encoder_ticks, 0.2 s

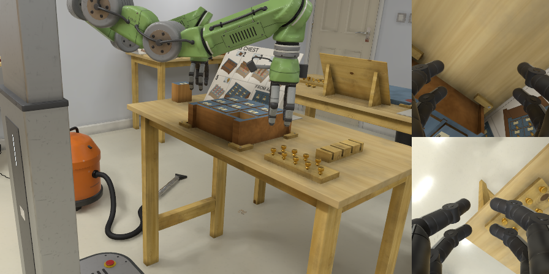R joints 52 -18 70 60 120 148 23, 325 -512 174, 0 1 -100, 71 70 0, 23, tips 18 -19 147, 18 19 147, -18 19 147, -18 -19 147. L joints -10 16 24 69 126 141 -4, 555 116 124, 0 0 -100, 76 65 -1, 87, tips 18 51 146, 18 -51 147, -18 -51 147, -18 51 147. Torso joints 812. Base. Camera -399 -1126 435, 59 74 -32, 79 -62 4
2644,1841,2848,2735,3413,3734,2306,23,18,-19,147,18,19,147,-18,19,147,-18,-19,147,1940,2225,2326,2837,3479,3650,1999,87,18,51,146,18,-51,147,-18,-51,147,-18,51,147,812,0,0,2048

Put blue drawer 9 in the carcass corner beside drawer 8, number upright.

2644,1841,2848,2735,3412,3734,2306,22,18,-19,147,18,19,147,-18,20,147,-18,-20,147,2008,2240,2332,2800,3501,3613,1837,87,18,52,146,18,-51,147,-18,-51,147,-18,52,147,812,0,0,2048
